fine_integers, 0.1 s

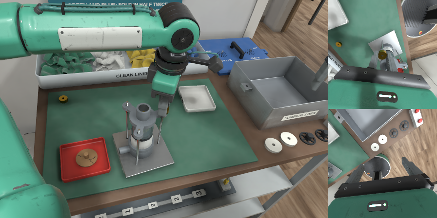R 570 -221 259, 0 0 -100, 0 -100 0, 110. L 486 194 176, 0 -1 -100, -99 13 0, 24. Base. Camera 77 190 591, 70 1 -72, 13 -98 12
57033,-22070,25944,31407,-11,-35,11000,48619,19396,17623,20696,-23544,26,2372,0,0,0

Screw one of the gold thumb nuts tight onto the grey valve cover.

57065,-22058,25934,31408,-11,-19,11000,48663,19385,17665,19655,-24418,99,1198,1,21,0
